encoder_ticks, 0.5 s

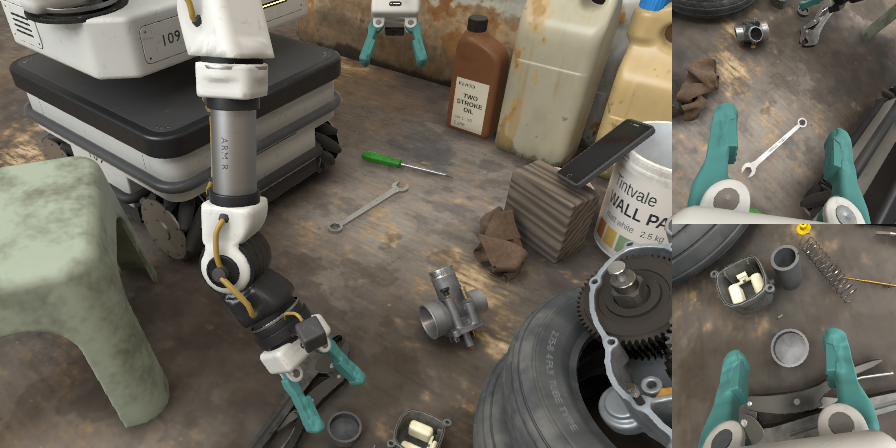R joints -3 84 -17 86 -22 -37 -150, 555 -258 57, 69 3 -72, 2 -100 -2, 62. L joints 57 31 29 147 85 34 7, 340 157 279, 41 -62 -67, -84 -54 -2, 72. Torso joints 41. Camera 795 -548 600, -50 61 -61, 78 63 -1
2015,3003,1851,3031,1798,1622,345,62,2696,2398,2378,3718,3013,2432,2129,72,41

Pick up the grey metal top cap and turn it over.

2009,3024,1846,3007,1818,1629,337,62,2696,2398,2378,3718,3012,2433,2130,72,41
